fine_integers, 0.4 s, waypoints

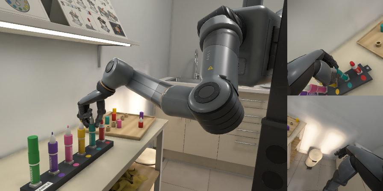R 379 -424 282, 0 -1 -100, 100 -1 0, 96, tips 17 -13 122, 29 106 123, 6 107 125, -18 107 121. L 395 437 116, -1 1 -100, -88 -48 1, 15, tips 17 -32 123, 25 -64 124, 6 -63 125, -13 -41 62. Base. Camera -230 814 358, 69 -70 -18, -71 -71 4
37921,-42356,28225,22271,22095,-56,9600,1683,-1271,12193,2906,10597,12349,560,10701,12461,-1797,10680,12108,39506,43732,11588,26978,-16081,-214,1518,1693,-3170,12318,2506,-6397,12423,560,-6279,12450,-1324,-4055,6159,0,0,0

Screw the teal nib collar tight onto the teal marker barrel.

37988,-42373,28196,22271,22093,-65,9600,1682,-1267,12195,2905,10594,12350,560,10697,12462,-1797,10676,12109,39522,43688,11576,19602,-24520,-84,18,2010,-6131,11029,2407,-4812,11852,560,-4584,11659,-1325,-4104,5834,-1,11,-2
